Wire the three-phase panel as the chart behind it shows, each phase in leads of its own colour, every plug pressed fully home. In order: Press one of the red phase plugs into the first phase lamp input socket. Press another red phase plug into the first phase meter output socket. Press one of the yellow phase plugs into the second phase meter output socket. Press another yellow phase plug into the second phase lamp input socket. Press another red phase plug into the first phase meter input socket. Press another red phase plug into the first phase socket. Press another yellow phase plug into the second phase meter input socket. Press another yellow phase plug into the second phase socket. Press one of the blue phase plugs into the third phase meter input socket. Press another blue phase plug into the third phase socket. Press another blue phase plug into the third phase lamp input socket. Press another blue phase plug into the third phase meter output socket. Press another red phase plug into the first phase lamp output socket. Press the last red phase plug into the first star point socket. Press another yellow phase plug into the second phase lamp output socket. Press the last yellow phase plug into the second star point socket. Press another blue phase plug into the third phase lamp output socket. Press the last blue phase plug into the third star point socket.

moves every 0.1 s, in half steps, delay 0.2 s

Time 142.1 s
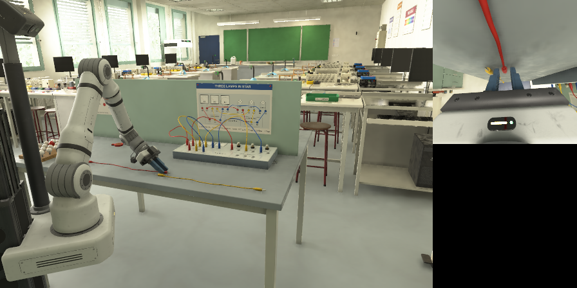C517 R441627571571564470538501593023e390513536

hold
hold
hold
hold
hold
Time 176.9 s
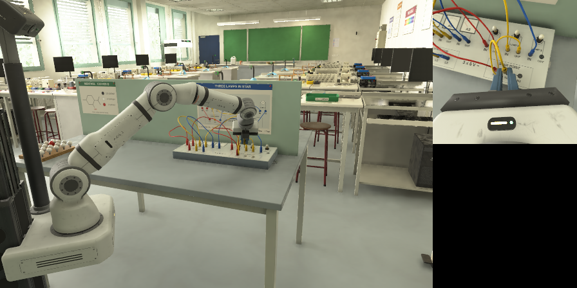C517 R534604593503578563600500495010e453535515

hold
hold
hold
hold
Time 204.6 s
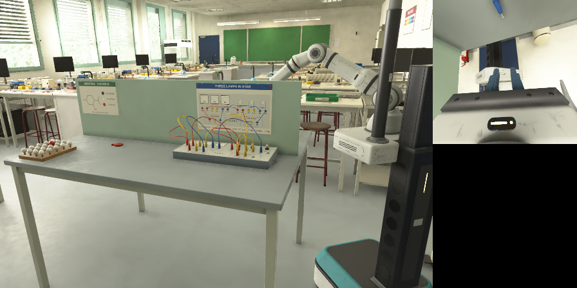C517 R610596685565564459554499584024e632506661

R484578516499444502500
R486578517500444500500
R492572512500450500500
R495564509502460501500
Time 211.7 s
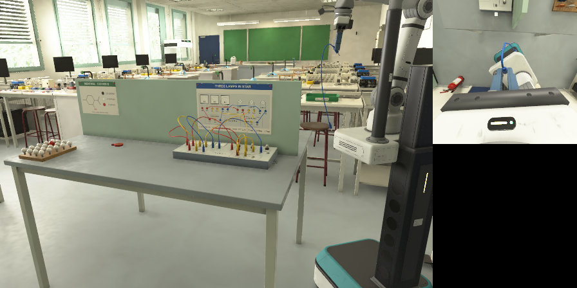C517 R628501592493600503526499597010e719456612

R401524437
R401520437
R401520437
R400520438
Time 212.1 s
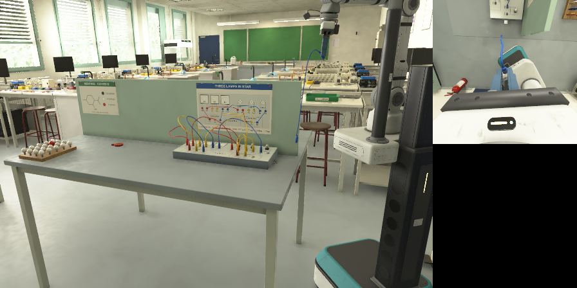C517 R609506580493600502526500597010e698454606

R402522439
R402526439
R402528439
R402532439
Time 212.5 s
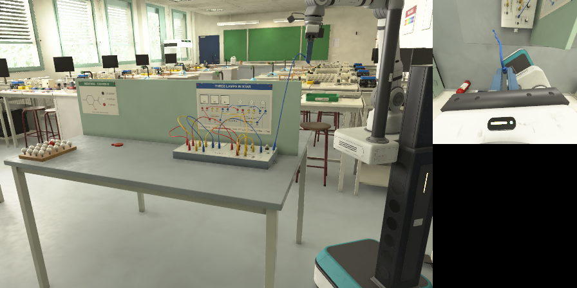C517 R589510567493600502526500597010e678457598

R403536442
R405542442
R406546445
R406550445
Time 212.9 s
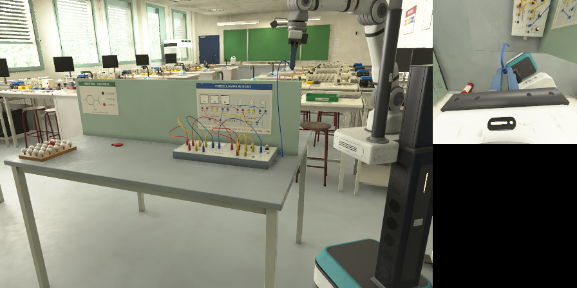C517 R570516555493600502526500597010e657466588

R408552447
R410554448
R410556452
R413566464
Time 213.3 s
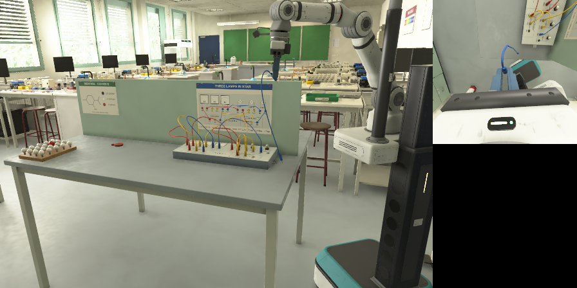C517 R552526544493600502526500597010e638482579

R418578480499502502500
R433588506504512506500
R449590528510522509500
R471590550515530513500
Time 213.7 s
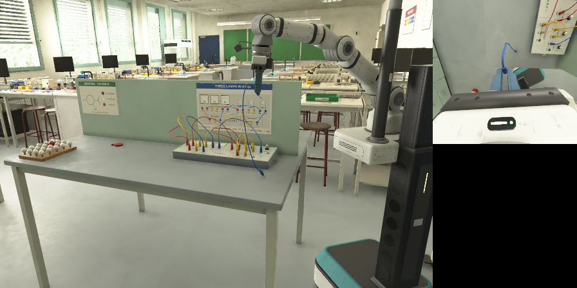C517 R535540537492600502527500596010e622505572

R487588565517534514500
R505584575516536516500
R519580578514536515500
R532576577515534513500
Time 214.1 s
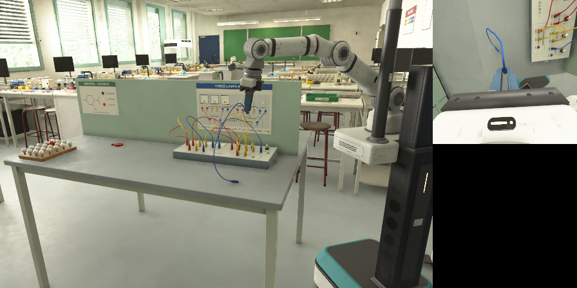C517 R529558548486598515547494588010e624499575

R541576574517534514500
R551572569517536514500
R563568564517536514500
R573562559515536513500
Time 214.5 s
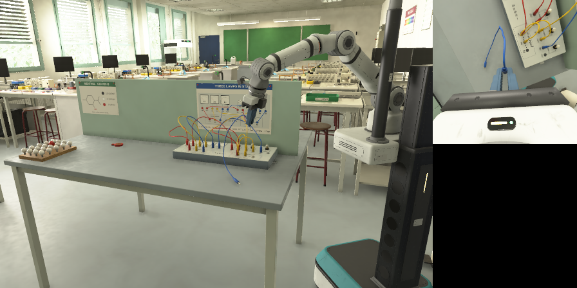C517 R536574563481594529568491573010e630490579

R581560555515536511500
R583554554515536511500
R580552559517534512500
R568546570517534514500
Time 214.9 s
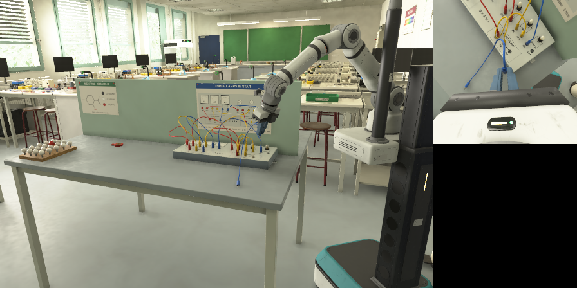C517 R551587575482588543585492552010e635485579

R553540576515534513500
R530526552510522507500
R512514521
R501506503500502500500
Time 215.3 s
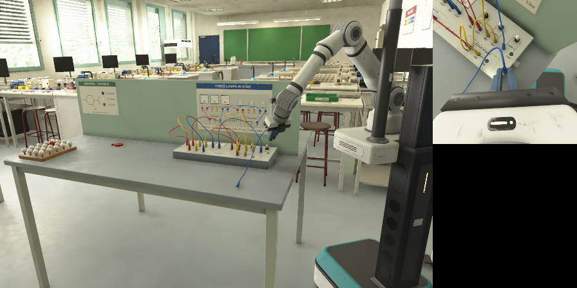C517 R563596589486582556595496531010e635485581

R500502500
hold
hold
hold
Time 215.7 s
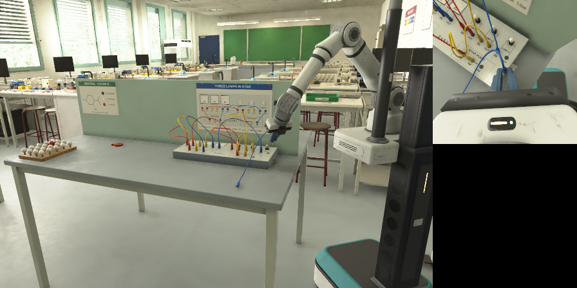C517 R564597590486581556596496529010e634485581

R493518540507514504500
R489536574514524509500
R488554578512524508500
R492552552506514506500
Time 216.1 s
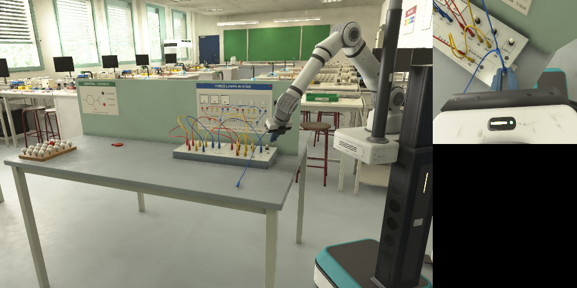C517 R563599595488579560597497523010e630488582

R498536525
R499516508
R500504500
hold
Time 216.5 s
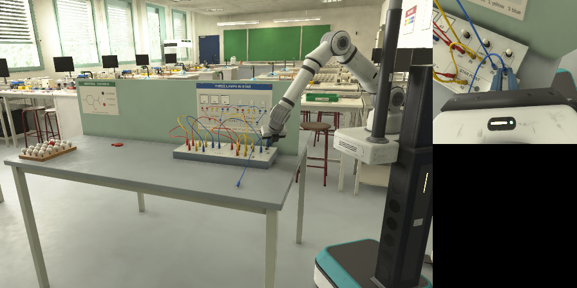C517 R562608604491576564599500515010e625493584

hold
hold
hold
hold
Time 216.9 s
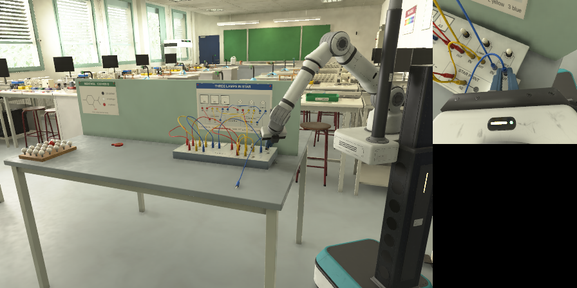C517 R562609604491576564599500515010e625493584

hold
R502502501
R502506501503500503500
R502508501
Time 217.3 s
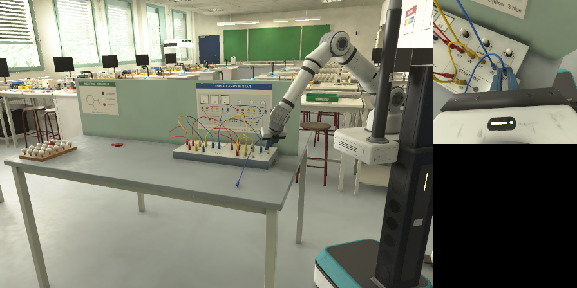C517 R562609604491577564599500515010e625493584

R502510501503500503500
R502510501
R502510501
R500510500
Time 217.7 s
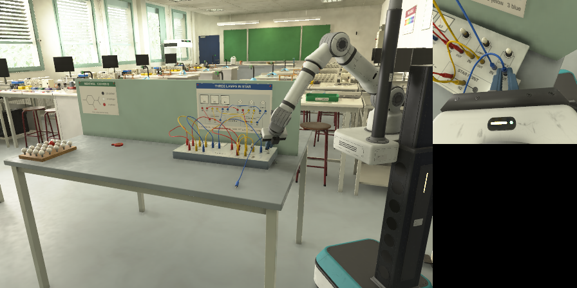C517 R562610604489575565599501515010e625495583

R500510500
R499510502
R500514500
R501516498
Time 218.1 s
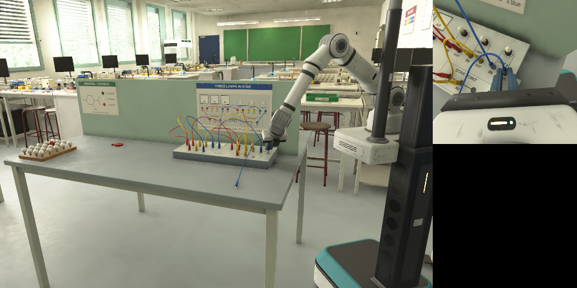C517 R562612604489575566599502515010e624496583

R500516500
R500514500
R500516500
R500518500
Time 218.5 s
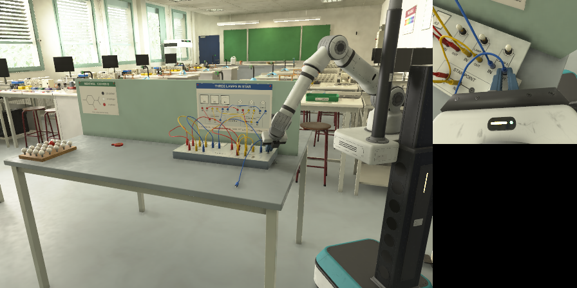C517 R562614604489574566599502515010e623497582

R500520500
R500516500
R500518500
R498502499500500500500
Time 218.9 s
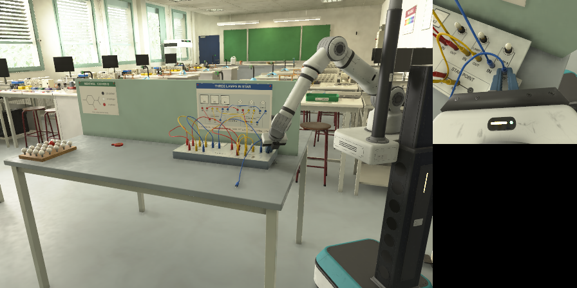C517 R562616604489574566599502515010e622499582

R500502500498500499500
hold
hold
hold
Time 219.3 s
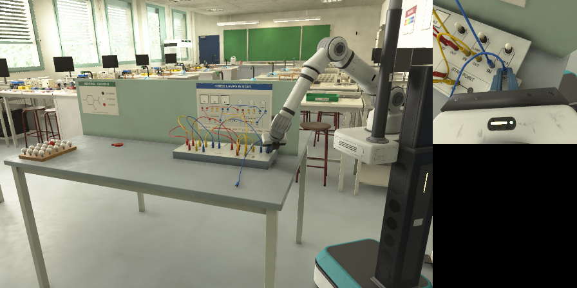C517 R562616604489574566599501515010e622498582

hold
R500500500500500500500
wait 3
R500500500500500500513
hold
R500502500498500499500
R500502500
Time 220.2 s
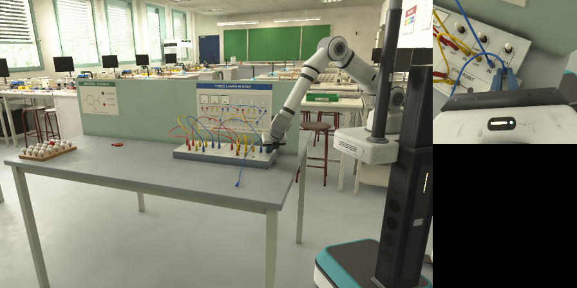C517 R562616604489574566599501515015e622498582

R500502500
R503488484
R506466462
R503448438489502501500
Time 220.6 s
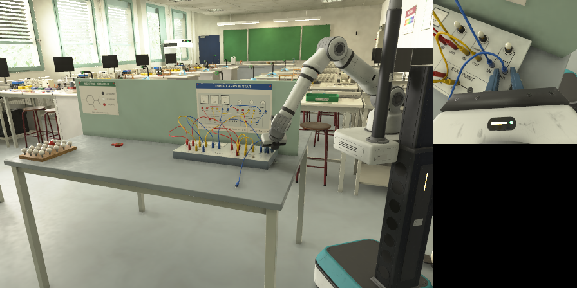C517 R562616604489575566599501515023e623498582

R495444423477504501500
R481450416461506502500
R469460414451508503500
R456472414446510504500
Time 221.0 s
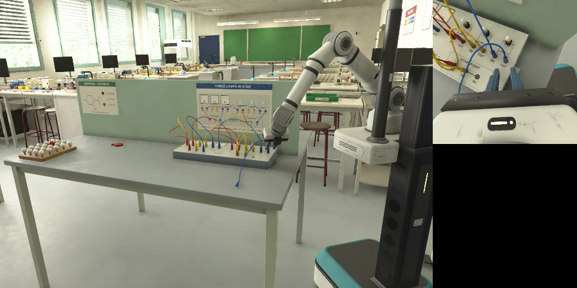C517 R562606591490581558599503513023e629491580

R445480417444510503500
R436490418443510501500
R433496420442510503500
R431506419442510503500
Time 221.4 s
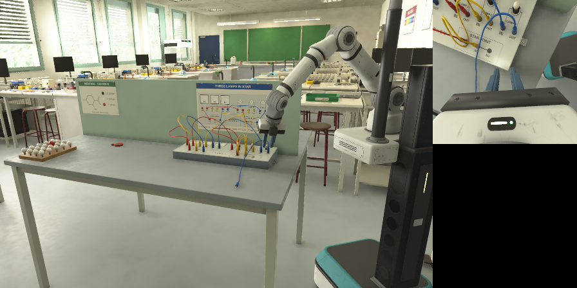C517 R553601574491596525600508504023e629490583

R431512421442512503500
R431518421442512503500
R432524424442510504500
R436530425442510504500
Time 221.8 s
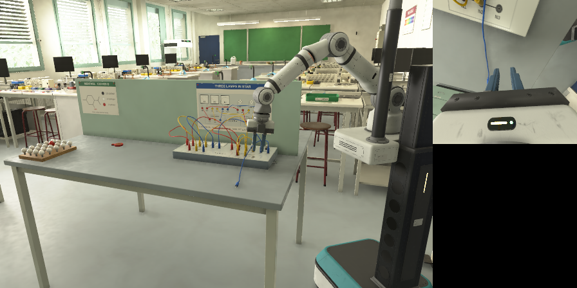C517 R540602557491599487599508493023e621498586

R437536429442510504500
R439544434442510504500
R446552440442512504500
R460558456449510502500
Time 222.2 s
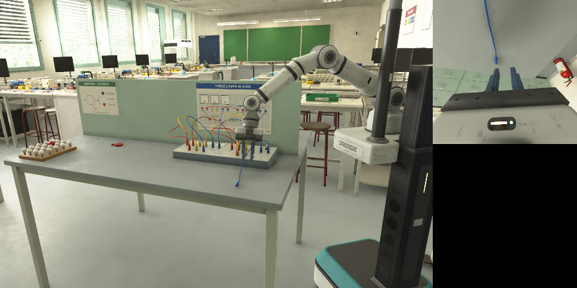C517 R527608542487586451598506484023e612513588

R475560473457508503500
R487548487472506503500
R495528496485504501500
R498510499
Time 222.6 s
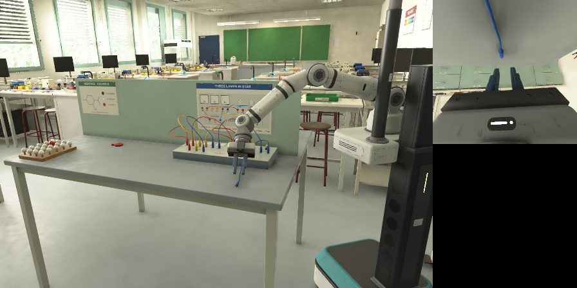C517 R520619533482566427597500477023e606529590

hold
hold
hold
hold
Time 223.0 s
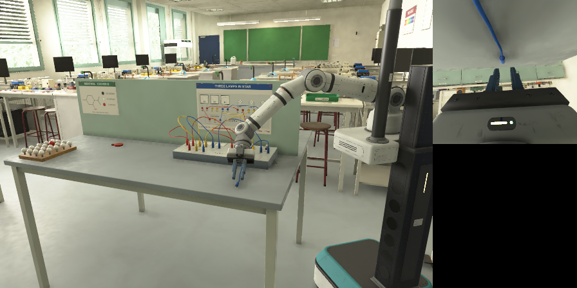C517 R519621533481563425597500476023e605530590

R497510501503502499500
R495522503504502499500
R496528501
R500526500
R500518500
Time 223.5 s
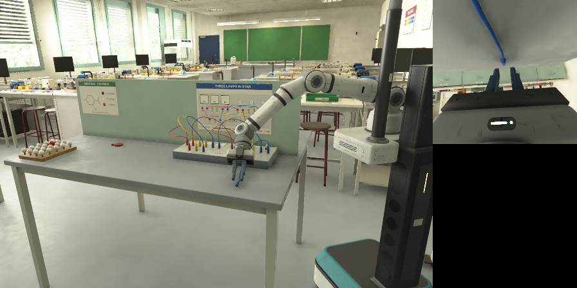C517 R519624534481565426597500475023e605533590

R500512500
hold
R500502500
R500502500500500500476
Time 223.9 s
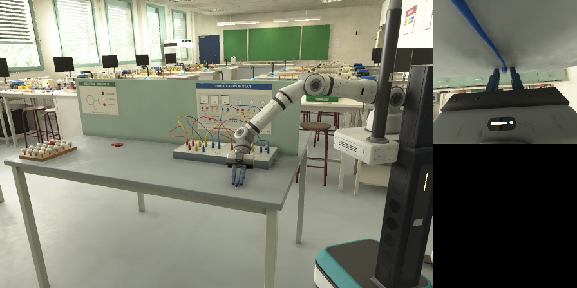C517 R519627533481565426597500475023e604535590

hold
hold
hold
hold
hold
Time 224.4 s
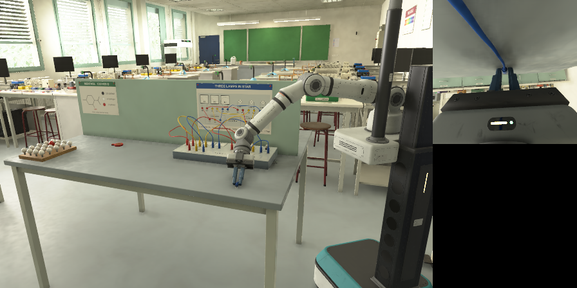C517 R519627534481564426597500475011e604535590

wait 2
R501474504513504492500
R502448507528508486500
R504426514538510481500
R507426523541510477500
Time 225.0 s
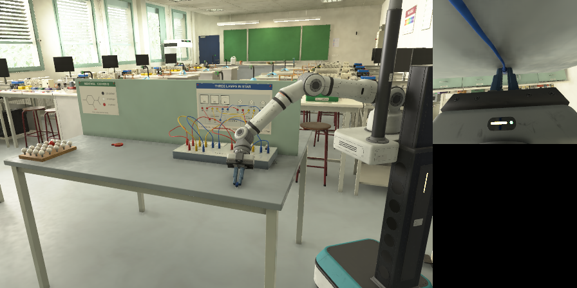C517 R519624534482569430596498473010e606530588

R505430535544510474500
R508434547546510475500
R511440558546512475500
R512446567545512477500
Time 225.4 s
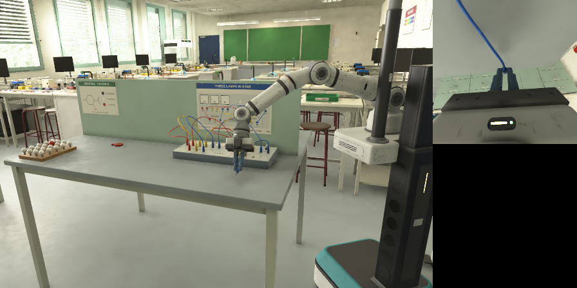C517 R520610539490588454593492465010e609521585

R513456576545512477500
R516464581546512475500
R518476588546512475500
R521488591544510474500
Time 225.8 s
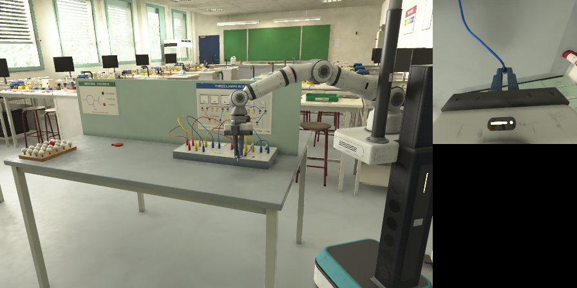C517 R522600553502599483588491454010e609523584

R528500589544510474500
R538508586544512474500
R548512580546512475500
R554514574546510475500
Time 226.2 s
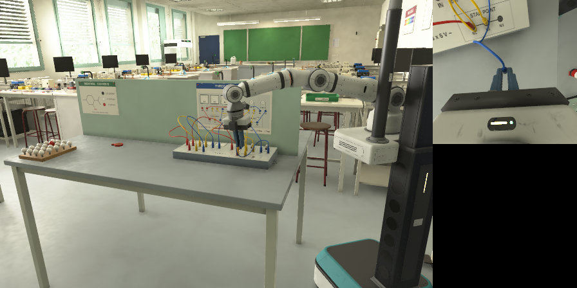C517 R527598571518597513583492445010e606533584

R558522569544510474500
R556530562542510474500
R544542548531508481500
R531550529521506488500
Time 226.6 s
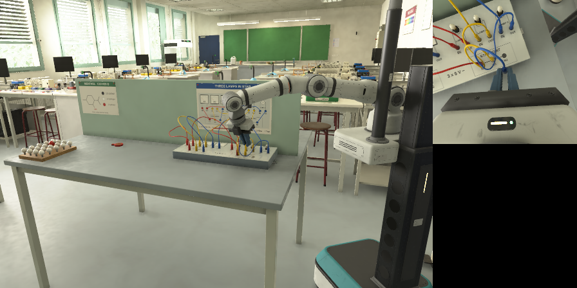C517 R537601586535585539577497436010e605538584

R517536514
R505518504
R499504502
hold
